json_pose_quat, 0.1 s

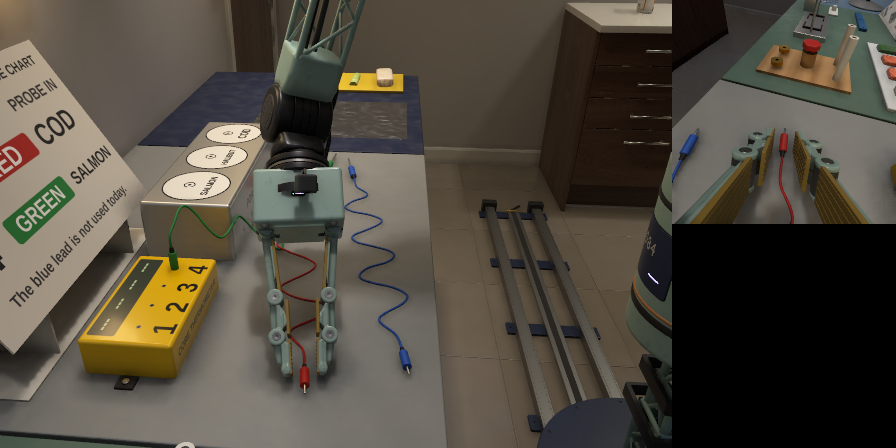R 704 374 28, -12 75 -65, 99 16 0, 30. Base. Camera 607 932 526, 9 -87 -48, -100 -10 -1
{"arm": {"position": [0.704, 0.374, 0.028], "rotation": [0.318, -0.588, -0.694, -0.269], "gripper": 0.030}, "base": [0.000, 0.000, 0.000]}

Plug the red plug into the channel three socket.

{"arm": {"rotation": [0.317, -0.590, -0.692, -0.270], "gripper": 0.000}}
